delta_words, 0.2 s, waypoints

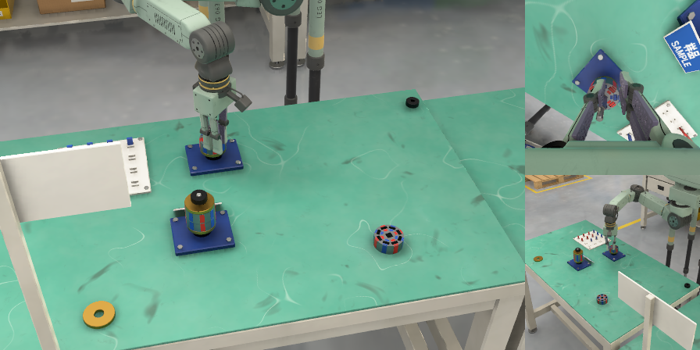R -102 1008 1247, 0 100 0, -55 0 -84, 23. Base. Camera 1088, 0 67 75, 100 0 0

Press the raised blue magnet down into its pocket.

R up 13 tipaway 0 B499500500
